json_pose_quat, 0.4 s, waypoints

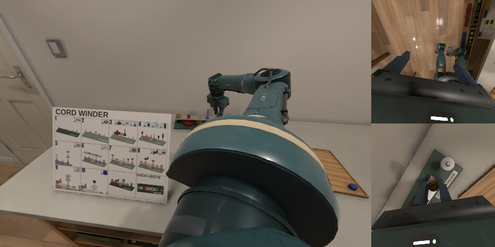R 185 -802 83, -12 -28 -95, -92 40 0, 26. L 306 294 338, 0 0 -100, 0 -100 0, 110. Base. Head -66 34. Camera 66 -81 493, 34 -75 -56, -91 -41 0
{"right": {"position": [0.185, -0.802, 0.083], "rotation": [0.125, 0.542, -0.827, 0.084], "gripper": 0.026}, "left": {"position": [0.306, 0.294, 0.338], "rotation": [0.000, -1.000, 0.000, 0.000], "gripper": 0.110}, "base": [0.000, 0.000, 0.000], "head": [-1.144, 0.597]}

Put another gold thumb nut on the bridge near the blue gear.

{"right": {"position": [0.185, -0.801, 0.076], "gripper": 0.016}}
